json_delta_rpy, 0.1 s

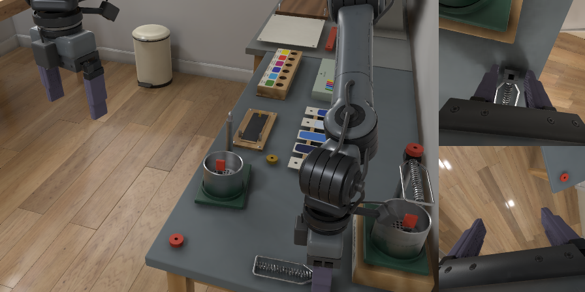R 506 19 246, 0 0 -100, 0 100 0, 94. L 428 460 19, -3 9 -100, 94 33 0, 44. Base. Camera 898 552 603, -68 -43 -59, -54 84 1

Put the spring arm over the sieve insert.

{"left": {"position": {"x": -0.4, "y": -0.1, "z": -0.4}, "rotation": {"roll": 0.4, "pitch": -0.2, "yaw": -0.1}, "grip": 0.04}}
